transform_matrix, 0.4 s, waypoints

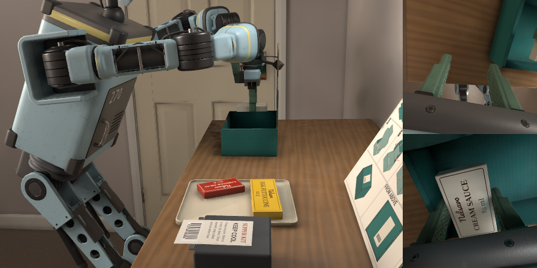R 526 76 116, 1 0 -100, -1 -100 0, 55. L 467 248 179, 18 -17 -97, -5 -98 17, 50. Base. Camera 584 -1270 390, -17 95 -26, 99 16 -5
right matrix: 1.000 -0.011 0.005 0.526 -0.011 -1.000 -0.003 0.076 0.005 0.003 -1.000 0.116; gripper: 0.055
left matrix: 0.983 -0.047 0.175 0.467 -0.016 -0.985 -0.175 0.248 0.181 0.169 -0.969 0.179; gripper: 0.050
base: 0.000 0.000 0.000

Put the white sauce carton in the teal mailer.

right matrix: 1.000 -0.011 0.005 0.525 -0.011 -1.000 -0.003 0.073 0.005 0.003 -1.000 0.059; gripper: 0.051
left matrix: 0.983 -0.047 0.175 0.467 -0.016 -0.985 -0.174 0.247 0.180 0.169 -0.969 0.179
